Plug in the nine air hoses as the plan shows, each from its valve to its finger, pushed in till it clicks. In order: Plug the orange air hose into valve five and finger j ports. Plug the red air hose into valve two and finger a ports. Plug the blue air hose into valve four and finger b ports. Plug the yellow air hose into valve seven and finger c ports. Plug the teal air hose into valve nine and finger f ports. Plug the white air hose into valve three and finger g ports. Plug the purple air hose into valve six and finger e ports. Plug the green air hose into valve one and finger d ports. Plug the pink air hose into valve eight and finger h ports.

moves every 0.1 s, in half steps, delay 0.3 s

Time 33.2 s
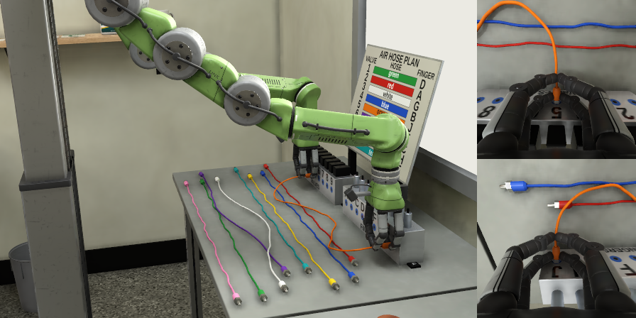C516 R576647571498600500479500598000t519492644i518505643m482511645r482488645e504563575 L546647703500600500479500598000t519506644i518496644m482489646r482512646e475562687

R506494501t500517491 L508496504
L508496504
R507494500
hold
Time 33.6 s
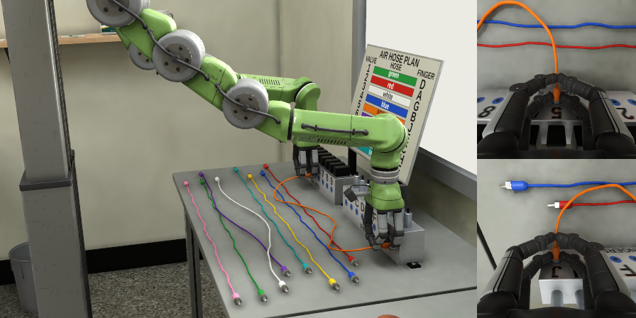C516 R576647571499600500478500598000t519492644i518505643m482510645r482488645e502566575 L546647703501600500479500598000t519506644i518496644m482489646r482512646e474563687

hold
R504494499t500515493i500480489m500473486r500527486 L507496503t500486492i500521487m500529484r500471484
R503494501t500505498i500492496m500486494r500515494 L504496502t500495497i500508496m500515493r500484493
R502494499t500494501i500507502m500501500r500500499 L502494503t500507501i500493501m500499499r500500499
R500492500t500490502i500512503m500507501r500495501 L501492502t500511502i500487503m500493501r500505501
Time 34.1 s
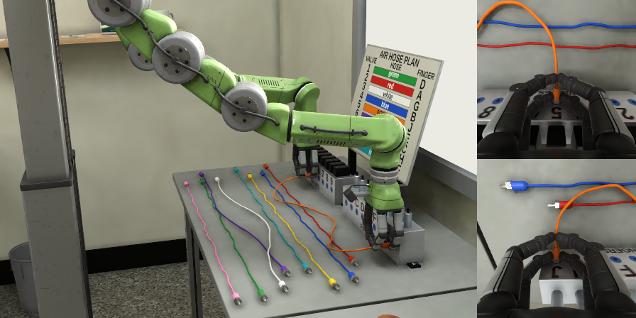C516 R576647571499600500478500597000t519492644i518505643m482511645r482488645e502566575 L546647703501600500479500598000t519506644i518496644m482489646r482512646e473564687

R497486499t500489502i500514503m500507501r500494501 L501488502t500511502i500486503m500493500r500506500
R493480500t500494502i500510502m500507501 L494482499t500507502m500494501r500506501
R487472499500502500500t500498500i500504500m500503500r500498500 L486474500500498500500t500502500i500496501m500497500r500503500
R482466498500508500500t500501500m500501500 L482466502500492500500t500499500m500499500
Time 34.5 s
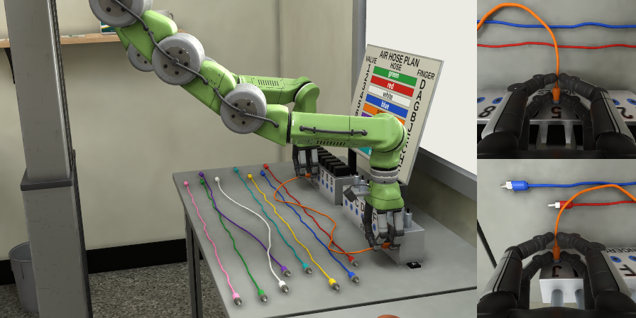C516 R576646571500600500478500597006t519488645i518509645m482513646r482486646e500568575 L546646704502600500479500598005t519512645i518491644m482487646r482513646e472565686

R478474500500522500500i500499500m500499500 L476472514500478500500i500501500m500501500r500499500
R477486506500536500500 L472484526500464500500
R477494516500546500500 L470496545498452501500
R476498521500552500500 L469500560498446501500
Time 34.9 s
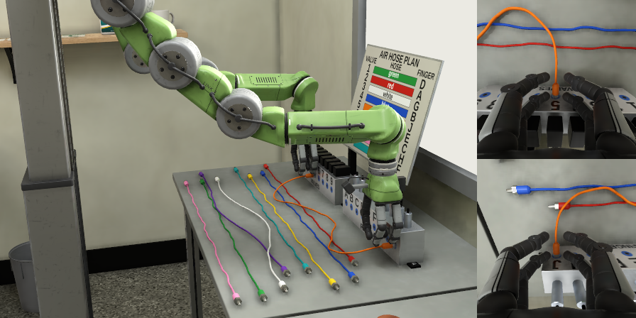C516 R575641571500600500480500598021t519482647i518518646m482519647r482482646e497571575 L544642704502600501477500597021t519518647i518482647m482482647r482518647e469565686

R476498521501556502500 L465500570498444501500
R474498523501556502500 L462498572501442502500
R474498525500556500500 L462498575501442502500
R471500525500556500500 L462498575500444500500
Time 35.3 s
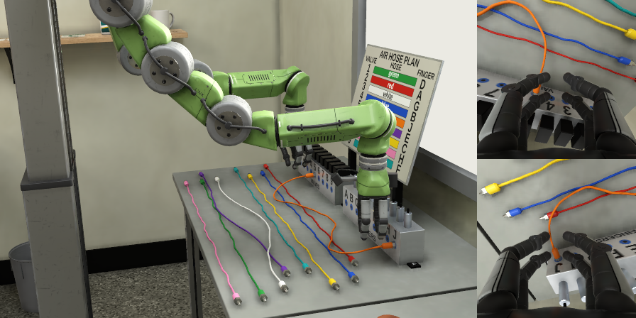C516 R570640573501600500512500599019t519483647i518518647m482518647r482482646e492574576 L539640713502600501446500584019t519518647i518482647m482482647r482518647e464567689

R474498523500556500500 L462498575500444500500
R475498524500556500500 L462500575500442500500
R475502524500556500500 L463502574500444500500
R474508523500556500500 L463506574501444502500
